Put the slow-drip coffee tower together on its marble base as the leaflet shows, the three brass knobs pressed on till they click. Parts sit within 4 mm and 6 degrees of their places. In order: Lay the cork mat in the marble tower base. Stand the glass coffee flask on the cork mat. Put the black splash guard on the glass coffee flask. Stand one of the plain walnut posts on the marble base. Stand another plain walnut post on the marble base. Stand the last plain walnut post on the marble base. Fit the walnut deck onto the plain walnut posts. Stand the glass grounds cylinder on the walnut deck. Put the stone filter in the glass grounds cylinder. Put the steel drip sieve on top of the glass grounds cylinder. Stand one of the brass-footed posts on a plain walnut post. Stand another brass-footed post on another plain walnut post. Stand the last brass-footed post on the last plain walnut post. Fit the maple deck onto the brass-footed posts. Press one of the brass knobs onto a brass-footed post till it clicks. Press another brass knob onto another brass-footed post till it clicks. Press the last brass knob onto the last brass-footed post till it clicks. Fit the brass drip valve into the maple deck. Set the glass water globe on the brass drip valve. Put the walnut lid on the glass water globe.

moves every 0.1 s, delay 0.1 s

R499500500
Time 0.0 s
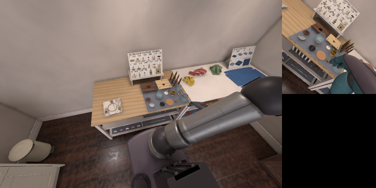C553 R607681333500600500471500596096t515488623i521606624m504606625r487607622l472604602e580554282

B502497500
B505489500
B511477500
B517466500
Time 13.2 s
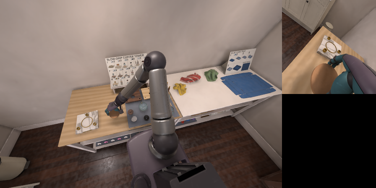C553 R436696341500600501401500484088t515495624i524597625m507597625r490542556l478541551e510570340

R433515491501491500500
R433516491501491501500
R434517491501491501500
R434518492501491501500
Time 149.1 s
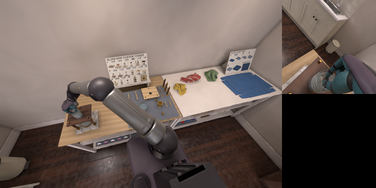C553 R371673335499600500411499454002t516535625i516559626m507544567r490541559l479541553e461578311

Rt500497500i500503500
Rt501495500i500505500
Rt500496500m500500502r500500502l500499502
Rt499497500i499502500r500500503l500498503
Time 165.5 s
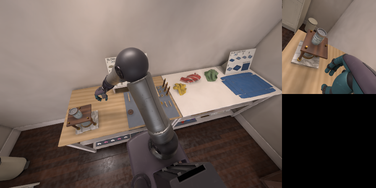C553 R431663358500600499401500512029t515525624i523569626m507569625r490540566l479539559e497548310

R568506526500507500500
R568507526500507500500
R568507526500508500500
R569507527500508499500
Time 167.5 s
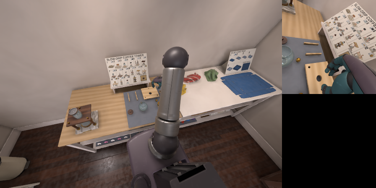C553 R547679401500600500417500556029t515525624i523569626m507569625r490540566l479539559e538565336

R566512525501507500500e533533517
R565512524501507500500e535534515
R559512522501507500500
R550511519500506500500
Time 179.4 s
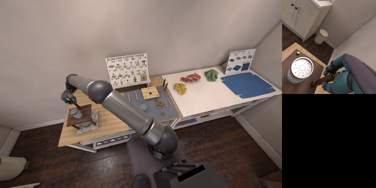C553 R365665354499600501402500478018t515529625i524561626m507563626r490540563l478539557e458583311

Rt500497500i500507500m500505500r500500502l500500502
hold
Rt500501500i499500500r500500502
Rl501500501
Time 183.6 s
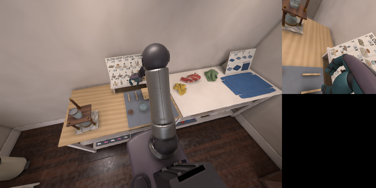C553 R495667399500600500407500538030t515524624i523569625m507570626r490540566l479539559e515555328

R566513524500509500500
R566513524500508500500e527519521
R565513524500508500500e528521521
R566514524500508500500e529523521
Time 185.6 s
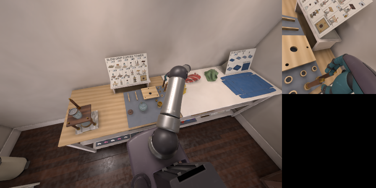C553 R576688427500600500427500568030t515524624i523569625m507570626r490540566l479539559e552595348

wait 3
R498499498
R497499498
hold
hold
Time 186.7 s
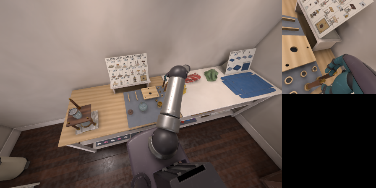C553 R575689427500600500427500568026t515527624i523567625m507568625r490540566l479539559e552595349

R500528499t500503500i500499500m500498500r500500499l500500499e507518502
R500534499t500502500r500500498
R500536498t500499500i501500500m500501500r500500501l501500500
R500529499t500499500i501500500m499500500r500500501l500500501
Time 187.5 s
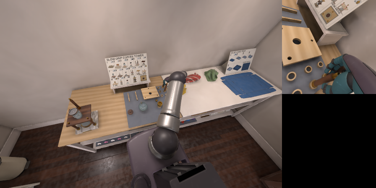C553 R575705427500600500427500568024t515527624i524567625m506566625r490540566l478539560e555607350

Rt500504500i500495500m500495500
hold
Rt500504500i500495500m500495500
Rt500504500i500495500m500495500
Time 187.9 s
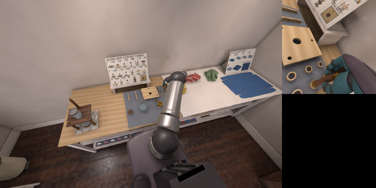C553 R575705427500600500427500568015t515531624i524561625m506561625r490540566l478539560e555606350

Ri500495500m500495500
Rt500499500i500495500m500499500
Ri500494500
Rt500505499i499499500m500497499
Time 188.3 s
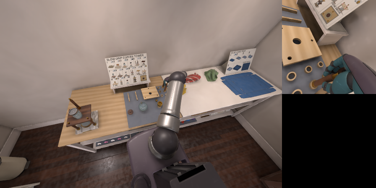C553 R575705427500600500427500568013t515530625i524557626m506559626r490540566l478539560e555606350

Ri499500499r500500498l500500498
hold
Rr500500498l501500498
Rr500501498
hold
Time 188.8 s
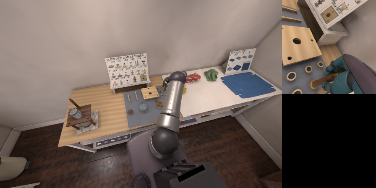C553 R575705427500600500427500568012t515532625i524558625m506559626r490541563l479539557e555606350

hold
R500493499
R500487499
R499481499
R497479497
R490479494501499500500
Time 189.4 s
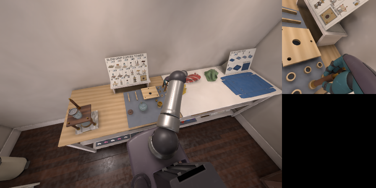C553 R575701427500600500427500568012t515532625i524558625m506559626r490541563l479539557e554603350

R481479489500498500500
R468477482500496500500
R456474476500494500500
R448471471500493500500e472450487
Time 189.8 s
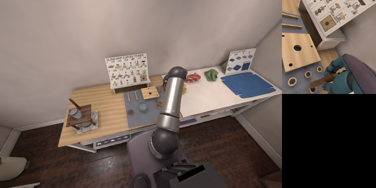C553 R566693423500600500424500566012t515532625i524558625m506559626r490541563l479539557e548591348

R444470469500493500500e471450483
R442470468500492500500e471452481
R442471468500492500500e470456479
R441472468500492500500e470459478
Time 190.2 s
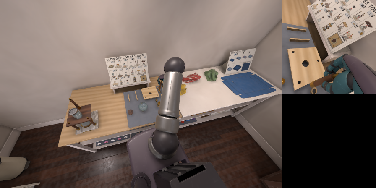C553 R547684414500600501419500559012t515532625i524558625m506559626r490541563l479539557e538574343

R441472468500492500500e471463476
R441472468500492500500e472465474
R442473467499492501500
R442473467499493501500
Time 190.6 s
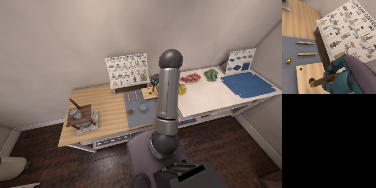C553 R530676405500600501415500552012t515532625i524558625m506559626r490541563l479539557e529561334

R441474467499493501500
R441474468500492500500
R441475468500492500500
R441475467500492500500
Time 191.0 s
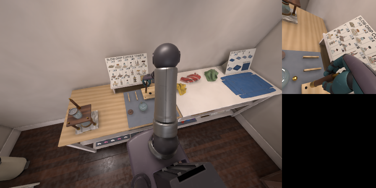C553 R507666394500600501410499543012t515532625i524558625m506559626r490541563l479539557e520552324

R441475467500492500500
R441476467500492500500e486481469
R441476467500492500500
R441477467500492501500
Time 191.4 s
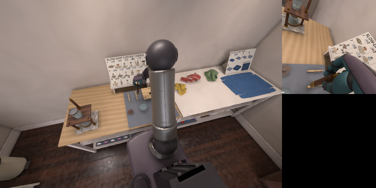C553 R489659386500600501407500536012t515532625i524558625m506559626r490541563l479539557e514546314

R441477467500492501500
R441478467500492501500
R441478467500492500500
R441478467500492500500
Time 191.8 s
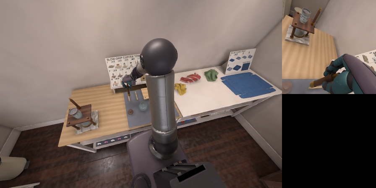C553 R469652375499600501404499527012t515532625i524558625m506559626r490541563l479539557e510542305

R440479467500492500500
R440480467500492501500
R440481467500492501500
R441481467500492501500
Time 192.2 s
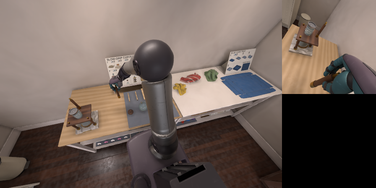C553 R445645364499600501401499517012t515532625i524558625m506559626r490541563l479539557e505540299

R441481467501492500500
R440482466501492500500
R440484466500492500500e483504495
R440485466500492501500
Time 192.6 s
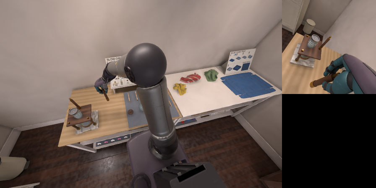C553 R425639354500600501400499508012t515532625i524558625m506559626r490541563l479539557e499541296

R440486467500492501500
R439487466500492501500
R439489466500492501500
R439491465501492501500
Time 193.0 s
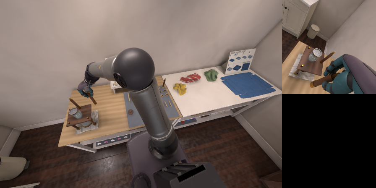C553 R403635344499600501400499498012t515532625i524558625m506559626r490541563l479539557e491544295

R439494466501492501500
R439497465501492500500e464520499
R439500466500492500500
R440506466500492501500
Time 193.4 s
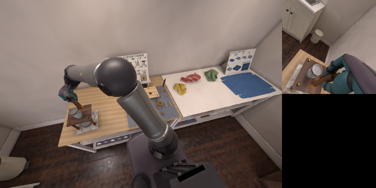C553 R382634333499600502401499489012t515532625i524558625m506559626r490541563l479539557e479550295

R441512467500492501500e454534492
R444522468500492501500e453538492
R450532471500493501500e456541495
R462541478500495501500e464539500
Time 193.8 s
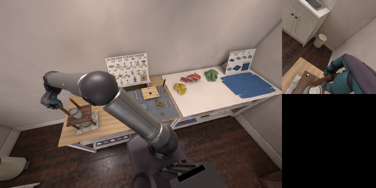C553 R364639325499600501402499481012t515532625i524558625m506559626r490541563l479539557e464562293

R475544485500497501500e473533503
R487538492e482524504
R495528496e489516504
R500515498e494509503
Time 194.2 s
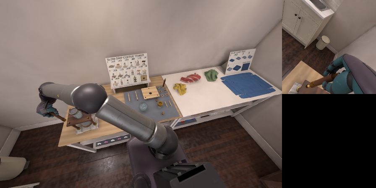C553 R355653320499600501403499477012t515532625i524558625m506559626r490541563l479539557e458571294

R502507499e497505502
hold
hold
hold
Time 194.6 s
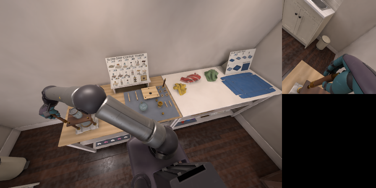C553 R355656320498600501403499477012t515532625i524558625m506559626r490541563l479539557e457571295

hold
hold
R502498500
R504498500
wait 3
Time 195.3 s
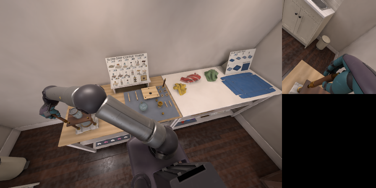C553 R356656320498600501403499477012t515532625i524558625m506559626r490541563l479539557e458571295

hold
R502502500
R502507500
R502511500
R502513500
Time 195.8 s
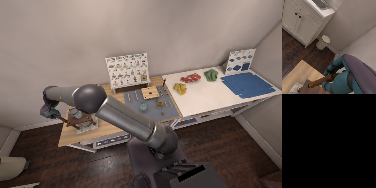C553 R356657320498600501403499477012t515532625i524558625m506559626r490541563l479539557e457572295

R502513500
R502513500
R501513499501499499500
R500513498
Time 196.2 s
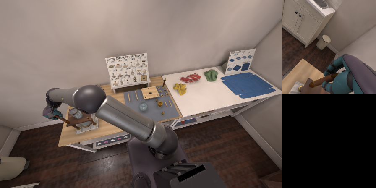C553 R356662321498600501403499477012t515532625i524558625m506559626r490541563l479539557e456574296

hold
R501504499501500500500
hold
R502500499
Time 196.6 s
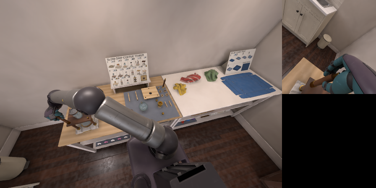C553 R355665320499600502403500476012t515532625i524558625m506559626r490541563l479539557e455575296

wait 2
Rt500502500m500498499
Rt501500500i500501500m500500501
Rt500498500i500502500m500502500
Rt500496500i500505500m500505500
Rt500494500i500507500m500508499r500500501l500500501
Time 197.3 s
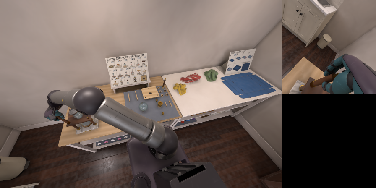C553 R356665320499600503403500476016t515529625i524560625m506561626r490541563l479539557e455575296

Rt500497499i500506500m500506499r500500502
Rl500500502
Rt500501500m499500500r500500502
Rm500499500
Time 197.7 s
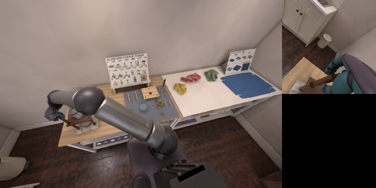C553 R356665320499600503403500476025t515527624i524566625m506567625r490541565l479539559e455575296

Rr500499501
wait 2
R502495499
R502489499
R502477499
R502464499
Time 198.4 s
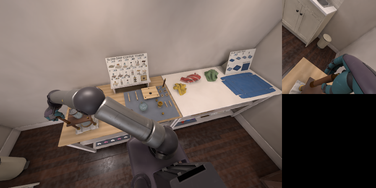C553 R356663320499600503403500476024t515527625i524566625m506566625r491540566l479539559e456574295

R501454499e508486495
R501452499e506487491
R502459500e504490490
R504471501
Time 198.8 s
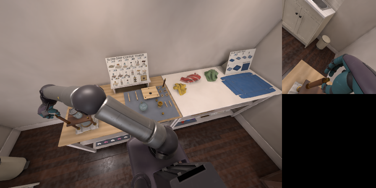C553 R355649320499600503403500476024t515527625i524566625m506566625r491540566l479539559e458569292

R510482505500502500500t500497500i500503500m500503500
R521492511500504500500
R534498519500506500500
R546502526500508500500
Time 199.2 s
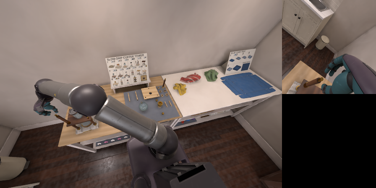C553 R359644323499600503402500479029t515525625i524569625m506569625r491540566l479539559e462564291

R554505531500510500500
R559507535500511500500e531474510
R561509535499511500500
R562509536499511500500
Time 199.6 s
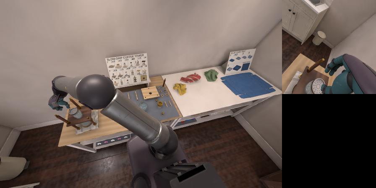C553 R377646332499600503400499490030t515524625i524569625m506569625r491540566l479539559e472555293

R562509536500511500500
R562509536500511499500
R562510536500511499500
R562510536500511499500e527489513
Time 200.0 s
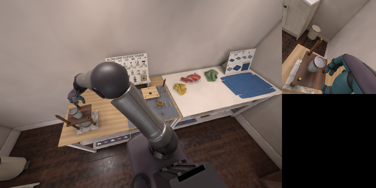C553 R397649344499600502400499503030t515524625i524569625m506569625r491540566l479539559e482549296

R562510536500511500500
R562509536500511500500
R562510536500511500500
R561510535500511500500
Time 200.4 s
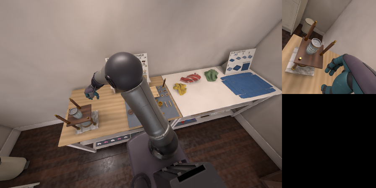C553 R418652356500600502401499516030t515524625i524569625m506569625r491540566l479539559e491546300

R561511535500511500500
R562511536500511500500
R562511536500511500500
R562511536500512500500
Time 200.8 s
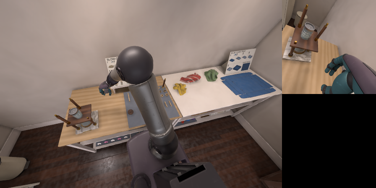C553 R439656367500600502404499528030t515524625i524569625m506569625r491540566l479539559e497545305

R561511536500512500500
R561511536500511500500e517504520
R561511536500511500500e517506522
R562511536500511500500e517507523
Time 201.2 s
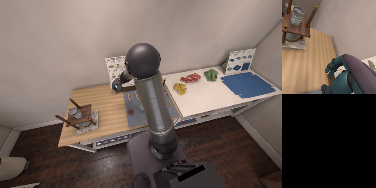C553 R459660379500600502409499541030t515524625i524569625m506569625r491540566l479539559e503546311

R562511536500511500500e515509523
R562511536500511500500e514511523
R562512536500511500500e514513524
R561512535500511500500e515514525
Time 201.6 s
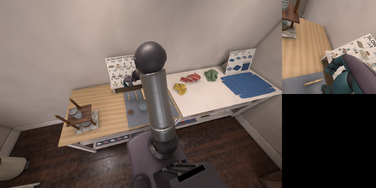C553 R482665392500600502416499554030t515524625i524569625m506569625r491540566l479539559e508549318

R561512536500512500500e516515526
R561512535500512500500e517517527
R561511536500512500500e517519527
R561512535500511500500e518521527
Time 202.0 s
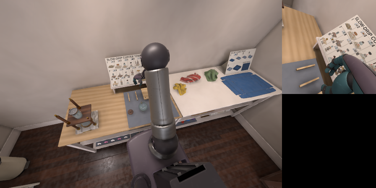C553 R503669403500600501424499565030t515524625i524569625m506569625r491540566l479539559e514555327

R560512535500511500500e519523527
R561512535500511500500
R561512536500511500500
R561512536500511500500
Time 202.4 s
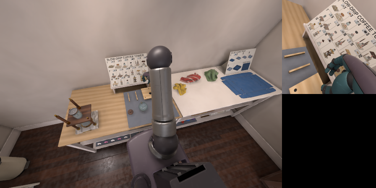C553 R523673415500600500433500574030t515524625i524569625m506569625r491540566l479539559e521563335

R560513535500511500500
R560513535500511500500
R560513535501511500500
R560513535501512500500e528538522
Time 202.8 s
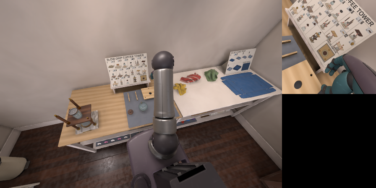C553 R541677425500600500441500581030t515524625i524569625m506569625r491540566l479539559e528574344

R559514535501512500500e530540520
R558514534500511500500e531544518
R553514531500510499500
R545513526501508499500
